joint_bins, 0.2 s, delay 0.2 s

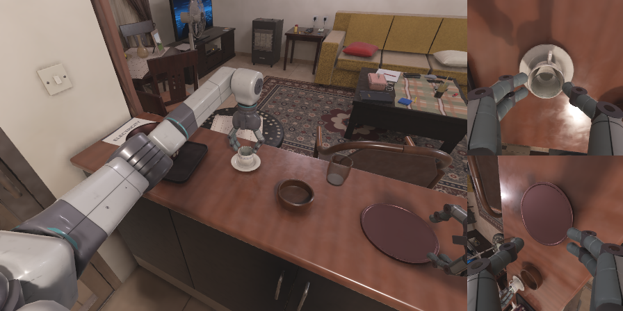R joints 109 68 -121 136 49 -55 -115, 531 -211 1056, 55 18 -81, -77 -25 -58, 61, tips 0 -39 146, 12 39 147, -12 39 147. L joints 71 25 -39 44 -135 100 -79, 702 310 1005, 1 3 -100, 10 -99 -3, 48, tips 0 33 146, 12 -32 147, -12 -32 147. Torso joints 324. Camera 103 39 1514, 68 36 -64, 45 -89 -3

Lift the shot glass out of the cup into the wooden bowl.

128 128 128 128 128 128 128 123 128 128 128 128 128 128 128 128 128 128 128 128 127 128 127 128 91 128 129 128 128 128 128 128 128 129 128
